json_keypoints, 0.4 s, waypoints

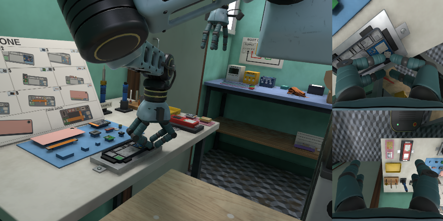R 355 -270 1122, 0 0 -100, 0 100 0, 112, tips 19 -66 131, 19 66 131, -19 66 131, -19 -66 131. L 333 137 840, 0 0 -100, -54 -84 0, 7, tips 19 11 109, 19 -11 109, -19 -11 109, -19 11 109. Base. Camera -9 659 1119, 49 -83 -26, -84 -53 11
{"right": {"points": [355.3, -270.6, 1242.2, 355.1, -336.3, 1122.1, 355.0, -204.6, 1122.3], "thumb": [18.6, -65.8, 131.2], "index": [18.6, 65.7, 131.2], "middle": [-18.6, 65.7, 131.2], "ring": [-18.6, -65.7, 131.2]}, "left": {"points": [333.3, 137.5, 959.6, 325.9, 125.9, 839.7, 340.2, 148.2, 839.6], "thumb": [18.6, 11.4, 108.7], "index": [18.6, -11.3, 109.0], "middle": [-18.6, -11.0, 109.1], "ring": [-18.6, 10.8, 109.0]}, "base": [0.0, 0.0, 0.000]}

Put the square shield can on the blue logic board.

{"right": {"points": [355.3, -270.6, 1242.2, 355.1, -336.2, 1122.1, 355.0, -204.5, 1122.4]}, "left": {"points": [334.5, 139.9, 953.2, 326.1, 129.2, 833.2, 342.0, 150.7, 833.2], "thumb": [18.6, 11.3, 108.8], "index": [18.6, -11.7, 109.2], "middle": [-18.6, -11.3, 109.3], "ring": [-18.6, 11.2, 109.3]}, "base": [-0.2, -0.1, 0.000]}
